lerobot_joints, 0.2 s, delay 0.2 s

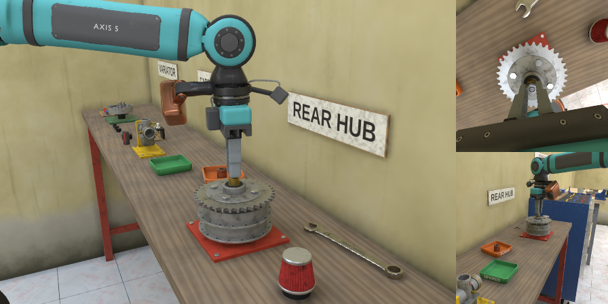R joints 17 -2 100 0 81 170, 613 -167 135, 0 0 -100, -11 -99 0, 16. Camera 421 -840 385, 25 92 -30, 96 -27 -3
{"j1.pos": 16.8, "j2.pos": -2.0, "j3.pos": 100.3, "j4.pos": -0.2, "j5.pos": 81.4, "j6.pos": 169.7, "grip.pos": 15}

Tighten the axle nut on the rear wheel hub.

{"j1.pos": 16.8, "j2.pos": -1.9, "j3.pos": 100.3, "j4.pos": -0.2, "j5.pos": 81.4, "j6.pos": 169.6, "grip.pos": 28}
